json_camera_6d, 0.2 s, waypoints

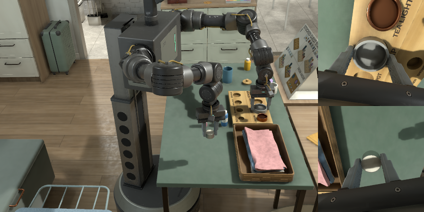R 213 111 1470, 6 83 56, -99 13 -8, 37. L 512 6 1781, 6 82 56, -100 2 9, 67. Base. Camera 1081, -6 -83 -56
{"right": {"position": [0.213, 0.111, 1.470], "rotation": [0.134, 0.550, -0.824, -0.989, 0.126, -0.076], "gripper": 0.037}, "left": {"position": [0.512, 0.006, 1.781], "rotation": [-0.061, 0.566, -0.822, -0.996, 0.019, 0.086], "gripper": 0.067}, "base": [0.000, 0.000, 0.000]}

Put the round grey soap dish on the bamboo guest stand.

{"right": {"position": [0.213, 0.111, 1.470], "rotation": [0.134, 0.550, -0.825, -0.989, 0.126, -0.076], "gripper": 0.034}, "left": {"position": [0.511, 0.011, 1.784], "rotation": [-0.061, 0.565, -0.823, -0.996, 0.020, 0.087], "gripper": 0.062}, "base": [0.000, 0.000, 0.000]}
